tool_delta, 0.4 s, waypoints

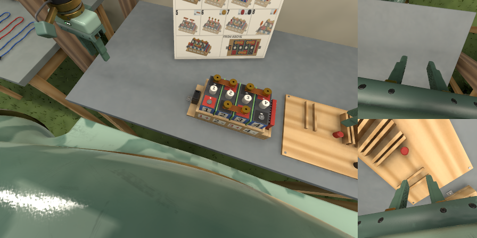R 517 389 165, 0 100 0, -71 0 -70, 37. L -248 325 354, 0 100 0, -89 0 45, 42. Base. Head 19 68. Camera 499, 0 92 38, 100 0 0

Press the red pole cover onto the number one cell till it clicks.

R557477543501500449500 L500500500500500500500 B500500500
